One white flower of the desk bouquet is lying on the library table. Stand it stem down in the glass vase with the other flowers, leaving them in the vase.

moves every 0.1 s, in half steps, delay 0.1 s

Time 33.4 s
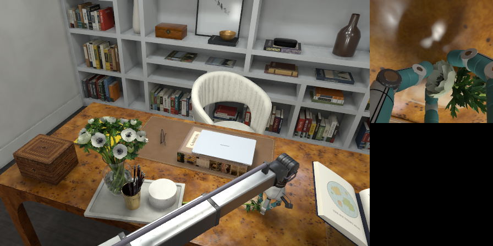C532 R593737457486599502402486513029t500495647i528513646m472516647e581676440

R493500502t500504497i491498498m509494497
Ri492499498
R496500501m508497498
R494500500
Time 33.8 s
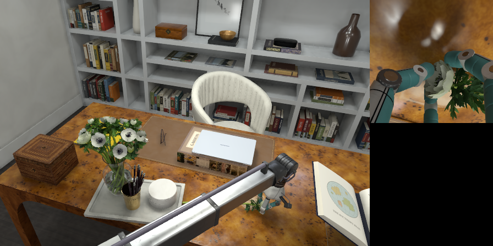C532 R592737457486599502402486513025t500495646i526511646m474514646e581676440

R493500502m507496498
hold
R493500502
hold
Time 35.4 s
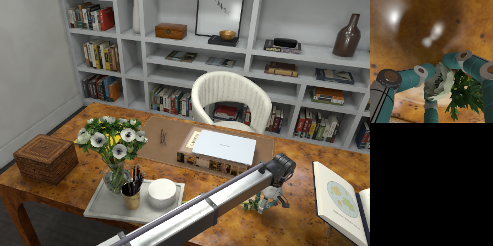C532 R590737457486599502402486513023t500496645i523510646m474514647e579676441

hold
hold
R506500500
R511500500
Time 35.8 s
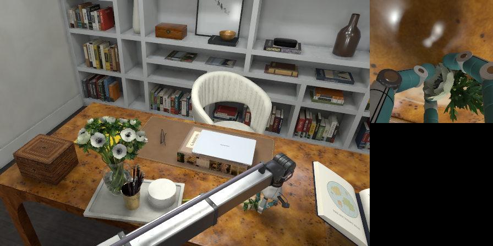C532 R590737457486599502402486513021t500497644i522512645m475512646e579676441

R510500498i495496498m509496497
Ri496495498m509497497
hold
hold
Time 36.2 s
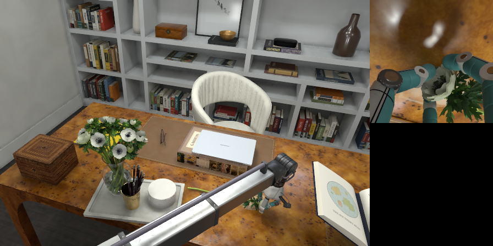C532 R592737457486599502402486513016t500499644i521509645m478511645e580676441

R500498500t500503499i494500498m507497498
R500494500t500503499
R500500500t500494504i503504503m495504504
Rt500495504i502502504m497502504
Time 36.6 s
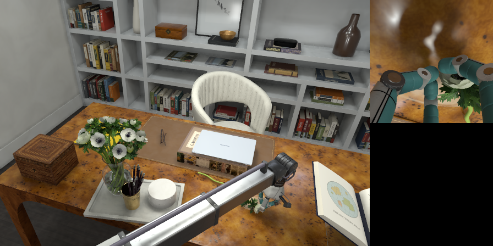C532 R592737457486599502402486513009t500501643i516509644m484509644e580676440

Ri501501503m500501503
Rt500499501i497499501m503498501
Ri495498500m505497500
Ri495497500m505497500
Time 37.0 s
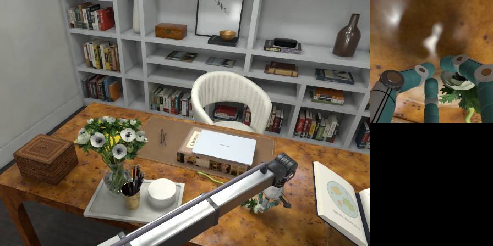C532 R592737457486599502402486513012t500496647i517510647m484509647e580676440

Ri495497500m505497500
Ri495497500m505497500
Ri495497500m505497500
Ri495497500m506497500
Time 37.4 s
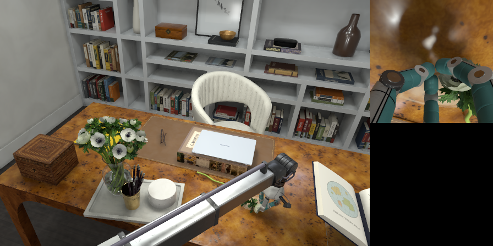C532 R592737457486599502402486513004t500496647i512507647m489506647e580676440

Ri495497500m506497499
Ri494497499m506497499
Rt500502499i497498498m504498498
Rt500505497i494497496m507496496
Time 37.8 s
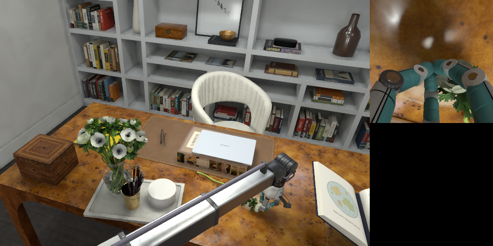C532 R592737457486599502402486513000t500495647i508505648m492505648e580676440

Rm507496496
R501500499500502500500t500498500i499500499m502499498
R503500494500504500500t500482502i514508501m487508500
R507500490500512500500t500467501i522513500m476514500
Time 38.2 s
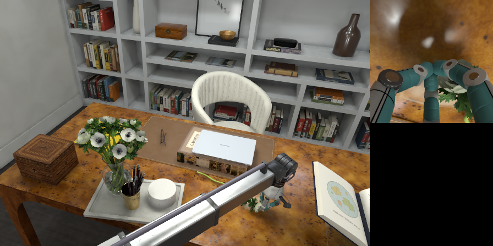C532 R592737457486599502402486514001t500494647i509505647m492505647e580676440

R510500490500520500500t500467500i528516500m473516500
R508500491500524500500t500478498m479512499
R506500491500526500500
R504500490500526500500
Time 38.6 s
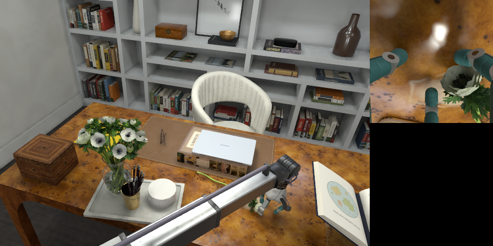C532 R594737455486599504405486528065t500459647i535520647m466520647e582676438

R501500490500526500500
R498500490500526500500
R496500490500526500500
R494500489500526500500
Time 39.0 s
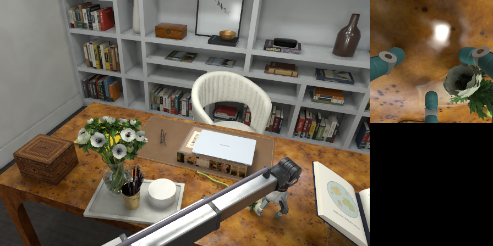C532 R594737453487599507414486548071t500457647i538522647m462522647e581676434

R491500489500526500500
R490500490500524500500
R487500490500524500500
R487500490500522500500
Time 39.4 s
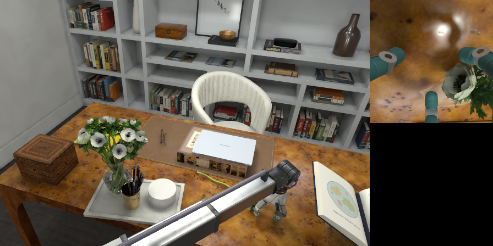C532 R592737450489599509424486563071t500457647i538522647m462522647e578676430

R490500493499516499500
R496500496499508499500
hold
hold
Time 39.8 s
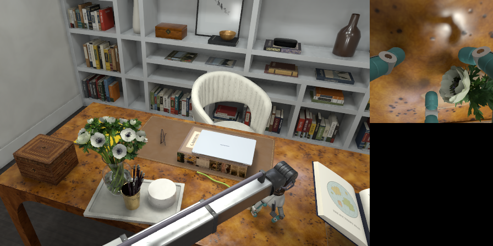C532 R590737449490599509429486569071t500457647i538522647m462522647e576676429

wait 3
R500498500
R500494500
hold
hold
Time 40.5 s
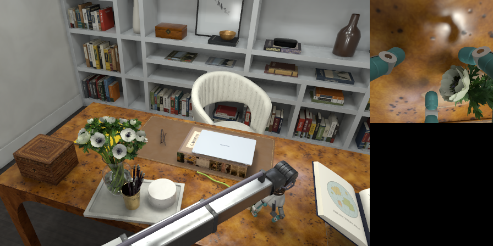C532 R590736449490599509429486569071t500457647i538522647m462522647e576675429

hold
R496500507t500502500i498499500m501499500
R492500511t500505500i495497500m504497500
R490500513
R490500513t500505500i495497500m504498500
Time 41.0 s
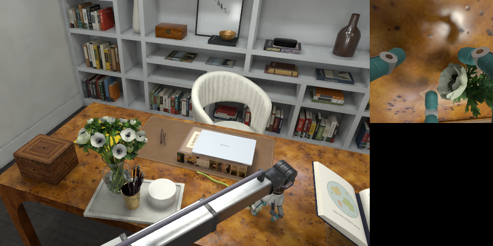C532 R589736451490599509429486569066t500460647i535521647m464521647e575675431

R489500514t500505500i495497500m504498500
R489500514t500505500i495497500m504498500
R492500509t500505500i495497500m504498500
R496500504t500505500i495497500m504498500
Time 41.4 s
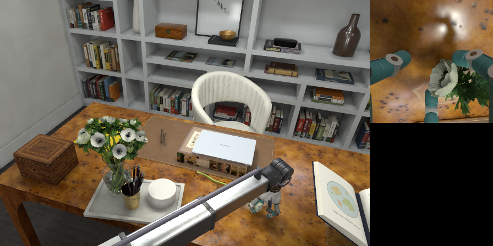C532 R587736454490599509429486569054t500466647i530517647m468518647e573675433

R497500503t500505500i495497500m504498500
R497500503t500505500i495497500m504497500
R497500503t500505500i495497500m504497500
R497500503t500505500i495497500m504497500
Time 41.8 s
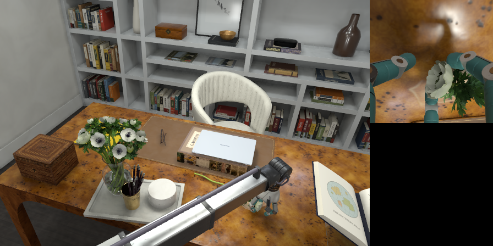C532 R586736454490599509429486569042t500472647i524514647m473516647e572675433

R497500503t500505500i499500499m505498500
R497500503t500505500m501500500
R497500503t500505500
R497500503t500505500i500501500
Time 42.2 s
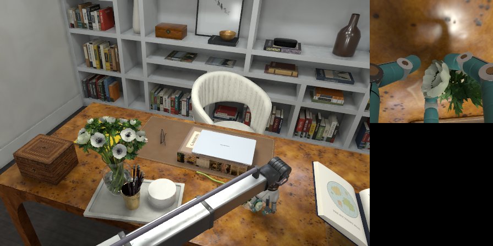C532 R586736455490599509429486569035t500478647i523512646m475514647e572675434

R497500503t500505500
R497500503t500505500
R497500503t500505500
R497500503t500505500
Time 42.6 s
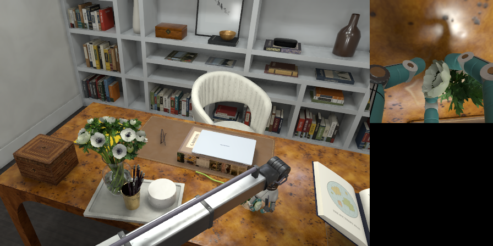C532 R585736455490599509429486569032t500485647i523513647m475515647e571675434

R497500503t500505500
R496500501t500505500
R496500501t500505500
R496500504t500505500
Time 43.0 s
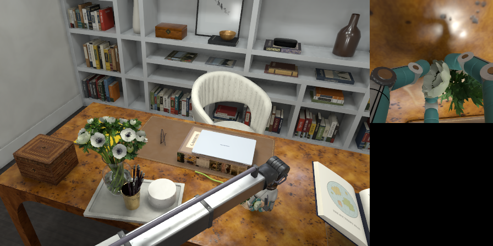C532 R585736456490599509429486569028t500490647i523513647m475515647e571675435

Rt500502499i497499499m503498499
R497500503t500504497i493496497m508495497
R497500503i492495497m509494497
R497500503m508495497
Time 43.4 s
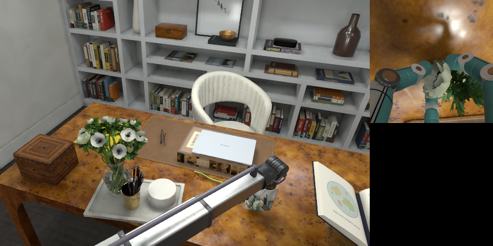C532 R584736456490599509429486569026t500492647i523513646m475515647e570675435

R497500503t500504498
R497500503
R497500503
R497500503
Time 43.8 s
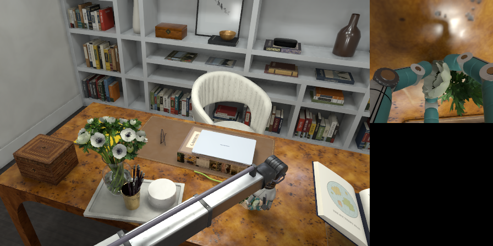C532 R583736457490599509429486569024t500492646i522512646m476514646e569675436

R497500503
R497500503
R497500503
R497500503
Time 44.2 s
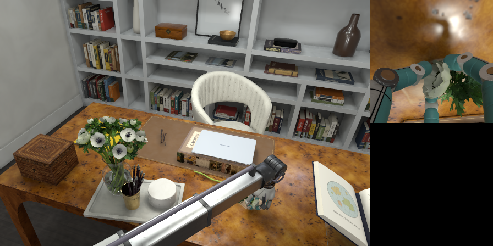C532 R583736458490599509429486569024t500492646i522512646m476514646e569675436

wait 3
Rt500506497i491496497m509495497
hold
hold
Rt500506497
hold
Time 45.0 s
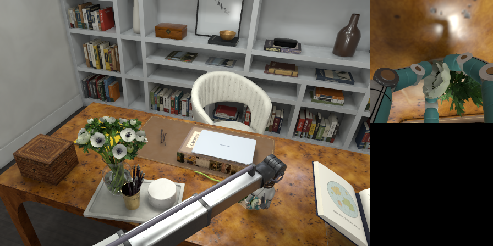C532 R583736458490599509429486569024t500492646i522512646m476514646e569675437

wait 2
R499498501
R499494501
R500486500e500486500
R500478500e500480500
R500472500e500472500
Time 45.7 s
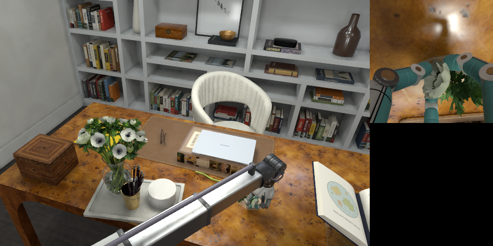C532 R582734458490599509429486569024t500492646i522512646m476514646e569673437

R500466500e500466500
R500460500e501460499
R500452500t500504498i494497498m507497498e501458499
R500448500e501456499
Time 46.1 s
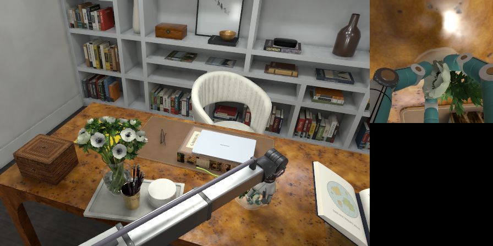C532 R582727458490599509429486569024t500492646i522512646m476514646e569665437

R500440500e503454497
R500442500e503456497
R500442500e501456499
R500442500e500456500
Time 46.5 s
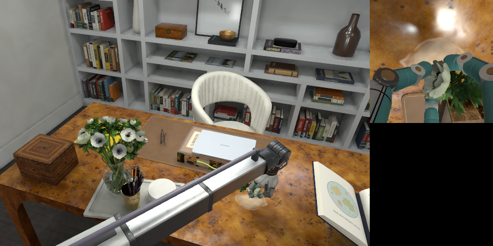C532 R582717458489599510429486569024t500492646i522512646m476514646e569655436

R500442500e500456500
R500440500e501456499
R500442500e501456499
R500442500e499456499
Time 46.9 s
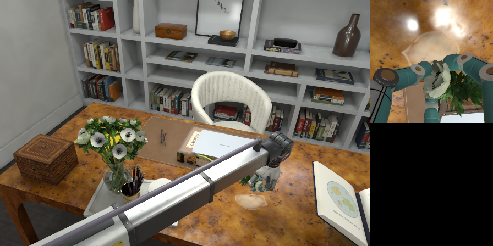C532 R582708458489599510429486569024t500492646i522512646m476514646e569647436

R500442500e499456499
R500440500e499456499
R500440500e500456497
R499444499e499456499
